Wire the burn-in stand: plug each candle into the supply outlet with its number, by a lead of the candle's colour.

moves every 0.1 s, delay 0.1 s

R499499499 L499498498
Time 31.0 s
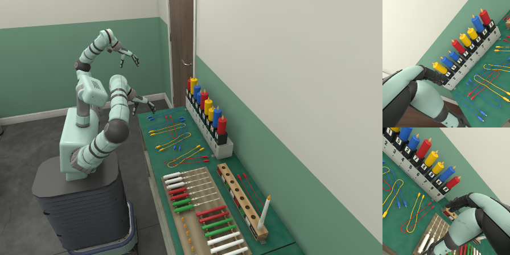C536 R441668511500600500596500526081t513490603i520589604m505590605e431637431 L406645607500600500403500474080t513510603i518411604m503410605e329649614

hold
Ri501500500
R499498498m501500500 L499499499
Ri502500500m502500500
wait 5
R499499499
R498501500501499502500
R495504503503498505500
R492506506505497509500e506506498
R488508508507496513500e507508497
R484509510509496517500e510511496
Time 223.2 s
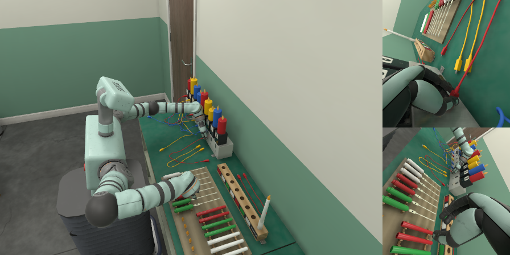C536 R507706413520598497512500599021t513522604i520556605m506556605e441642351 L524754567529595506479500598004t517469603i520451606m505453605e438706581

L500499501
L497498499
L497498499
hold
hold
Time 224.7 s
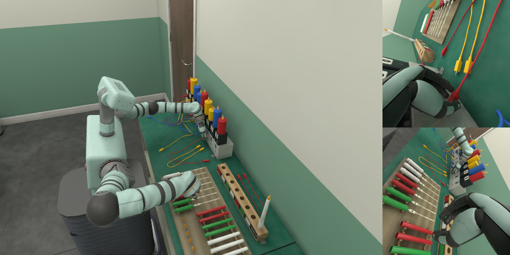C536 R507706413519598497512500599021t513522604i520556605m506556605e440642351 L524754567529596506479500598019t515476604i520444606m505446605e436706583

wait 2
L499498500t499501500i500499500m500499500
L498495500
L496491499
L492485497
L488482493500498500500
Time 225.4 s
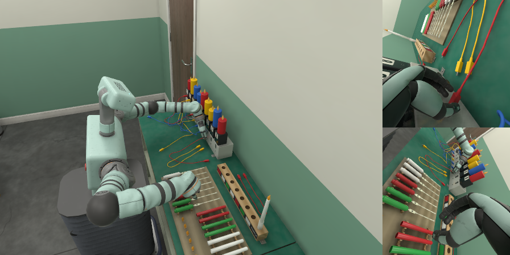C536 R507706413519598497512500599021t513522604i520556605m506556605e440642351 L523752567529596506479500598021t513477604i520444605m505444605e436706584

L487484487498494501500
L487489482497490501500
L490494478496487501500e488496509
L493498475495485501500e491497506
L494500475494485501500e493499504
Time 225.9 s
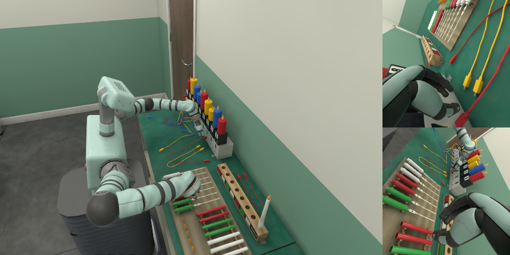C536 R507706413519598497512500599021t513522604i520556605m506556605e440642351 L517746559527596507465503594021t513478604i520444605m505444605e428702590

L494500476495485501500e494500503
L495504479496488500500e497503501
L497507485496491500500
L499508492497495500500
L500508497499498500500
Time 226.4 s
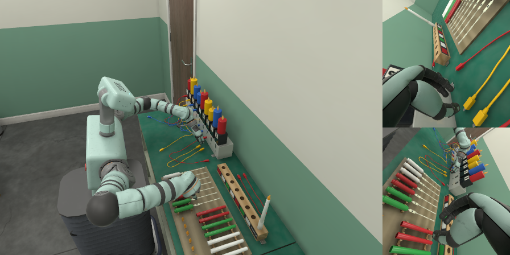C536 R507706413519598497512500599021t513522604i520556605m506556605e440642351 L515748547524597505443510582021t513478604i520444605m505444605e425703591

L500504500
hold
hold
L501506500
L503514500501499500500
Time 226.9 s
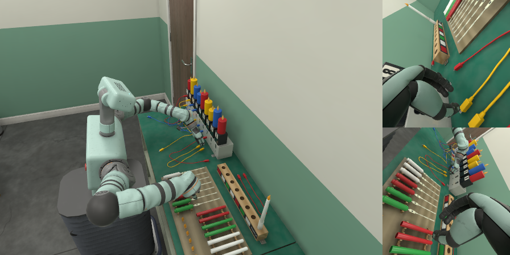C536 R507706413519598497512500599021t513522604i520556605m506556605e440642351 L515751547524597505441510580021t513478604i520444605m505444605e425704591

L504521500
L504524501
L503518501
L501510500
L500504500
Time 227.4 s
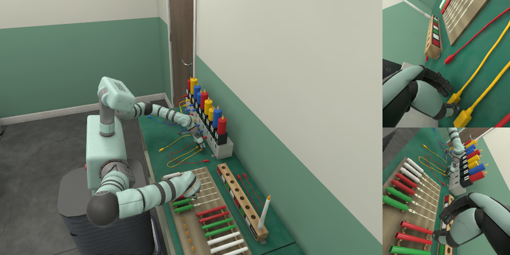C536 R507706413519598497512500599021t513522604i520556605m506556605e440642351 L518761547523597506441510580021t513478604i520444605m505444605e427710588

hold
hold
Lt501498501i500503500m500503500
Lt501496501i500505500m500505500
Li500505500m500505500
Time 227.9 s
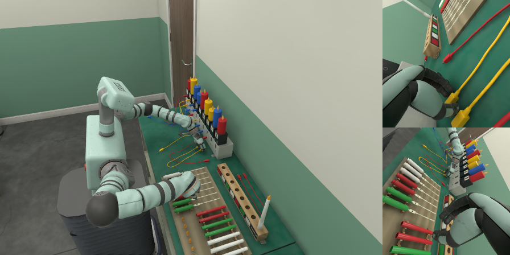C536 R507706413519598497512500599021t513522604i520556605m506556605e441642351 L518762547524597506441509580020t512477604i520444605m505444606e427711587

L499501500500500499500t500494500i500505500m500505500
Lt500495499i500501500m500502499
Lt501487496i499505498m500505497
Lt503479493i499509497m500509496
L500497500t504475490i498512496m500511495
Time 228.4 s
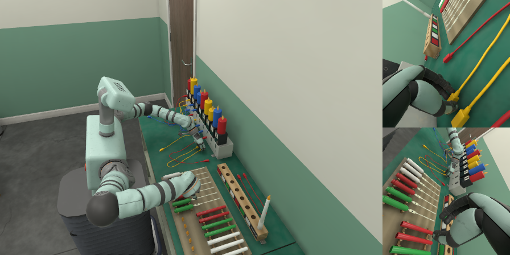C536 R507706413519598497512500599021t513522604i520556605m506556605e441642351 L518762547524597507441509580009t512473604i520450605m505451605e427711587

L499493499i498511496m499511495
L499484498t503481492i498510496m499510495
L500476496501502500500t502487495i499507497m499508497
L502474489501506501500t502488496i499506498m500507498
L503475481502509502500t502489496m499506497
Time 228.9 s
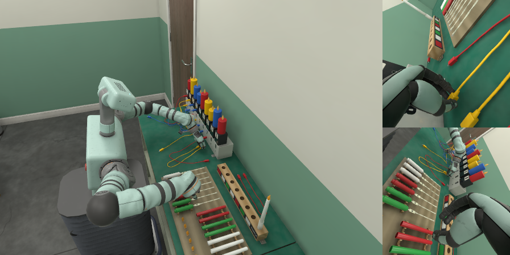C536 R507706413519598497512500599021t513522604i520556605m506556605e440642351 L518757546524597507442509581007t512471604i520451605m506451605e428708588

L505481475503512502500i499505498m499506497
L506487472504514503500t501490497m499505497
L507493473503514503500t501489497m500505498
L508498478503512502500t501487496i499506498m500506498
L509506487502507500500t502484494i499507498m500507497
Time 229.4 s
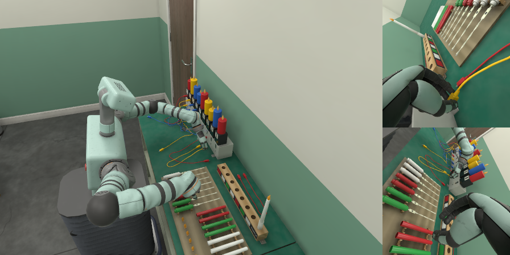C536 R507706413519598497512500599021t513522604i520556605m506556605e440642351 L521749533521597507461502592007t512472604i520451605m505452605e439704582

L509512496501503500500
L507511500t502484494
L505507501t501487496i499506498m499506497
L502503502t501489497
Lt501490497i499505498
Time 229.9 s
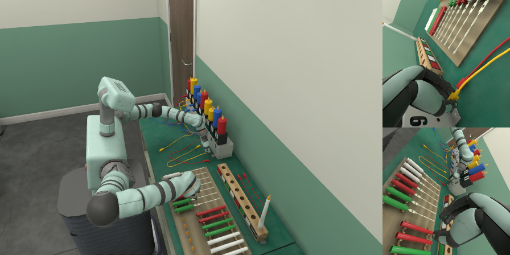C536 R507706413519598497512500599021t513522604i520556605m506556605e440642351 L526754530521598507468500595007t512471604i520451605m506451605e444706576

Lm500505498
Lt501490497i500504498m500504498
Lt501491497i500504499
L503498501500501499500
L508498502501502498500t501490497i499504499m499505498
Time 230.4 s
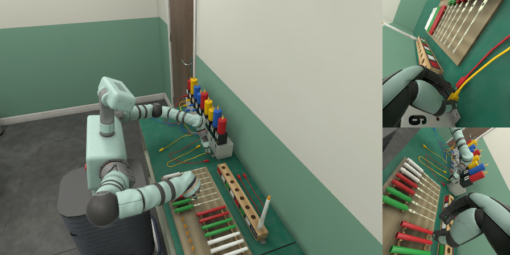C536 R507706413519598497512500599021t513522604i520556605m506556605e440642351 L526754530521597507468500595008t512472604i520451605m506451605e444707576

L510499503501501498500
L509499503501501498500
L507498503
L505498503500500499500t501487496i499506498m500506497
L503498501t501484494i499507497m500507496
